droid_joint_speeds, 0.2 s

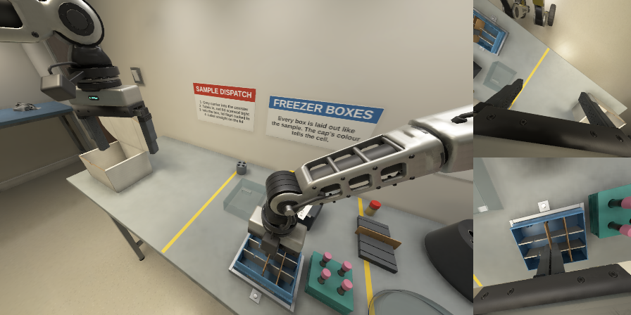R joints 109 18 -122 117 -85 59 116, 336 -48 69, 1 0 -100, -39 -92 0, 1. L joints -28 130 42 102 125 -89 36, 402 287 312, 0 0 -100, 0 100 0, 110. Torso joints 407. Base. Camera 128 11 480, 83 10 -55, 12 -99 0

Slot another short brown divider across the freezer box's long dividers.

[-0.05, -0.02, -0.04, -0.02, -0.06, -0.03, 0.02, 1.00, 0.00, 0.00, 0.00, 0.00, 0.00, 0.00, 0.00, 0.00, 0.000, 0.000, 0.000, 0.00]
